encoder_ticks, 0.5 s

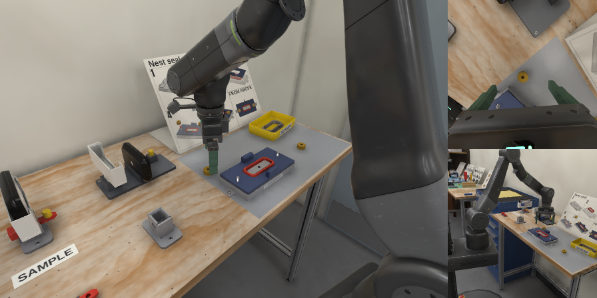R joints -15 36 87 0 57 -53, 549 66 61, 0 -1 -100, 93 -36 0, 110. Torso joints 449. Base. Camera 42 321 440, 73 -43 -53, -49 -87 2
1873,2463,3037,2042,2694,1443,110,449,0,0,2048

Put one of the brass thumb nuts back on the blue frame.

1866,2490,3035,2045,2670,1562,110,449,0,0,2048
